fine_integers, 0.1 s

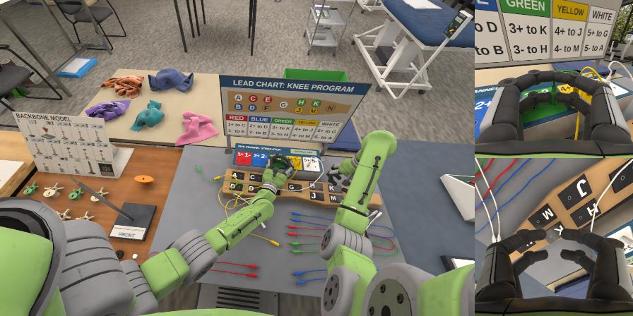R 492 -360 870, 0 0 -100, 59 81 0, 20, tips 19 -18 130, 18 18 130, -18 18 130, -18 -17 130. L 598 -137 870, 94 -34 1, -34 -94 0, 0, tips 18 6 130, 18 -5 131, -18 -10 129, -18 10 129. Base. Camera 102 7 1546, 57 6 -82, 11 -99 0
49195,-36002,87037,9773,29855,-32,1955,1872,-1767,13033,1842,1787,13040,-1842,1783,13028,-1842,-1723,13021,59808,-13710,87041,20196,-3533,20404,0,1789,600,13019,1842,-473,13125,-1842,-970,12922,-1842,1006,12946,0,0,0

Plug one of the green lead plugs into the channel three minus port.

49267,-36018,87017,9777,29859,-55,1976,1871,-1820,13054,1842,1840,13069,-1842,1779,13035,-1842,-1720,13028,59579,-13466,85942,20355,-3626,20301,51,1824,-1277,11543,1842,2220,10625,-1842,1559,10940,-1842,-1568,10937,8,-14,0
